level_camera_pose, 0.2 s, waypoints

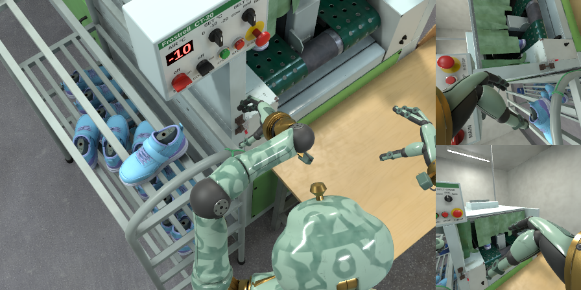R 305 974 505, -69 58 44, 34 -28 90, 81, tips 13 -10 103, 18 89 104, 3 90 105. L 18 1078 583, -67 74 4, -5 0 -100, 76, tips 13 5 104, 17 -84 105, 3 -84 105. Camera 1623, -3 89 45, 100 4 0
R576744376431558544534472590081t500500500i500500500m500500500 L505769396433574504495500400076t500500500i500500500m500500500

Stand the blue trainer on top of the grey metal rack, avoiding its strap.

L504769396433574504495500400076t500501500m501499500
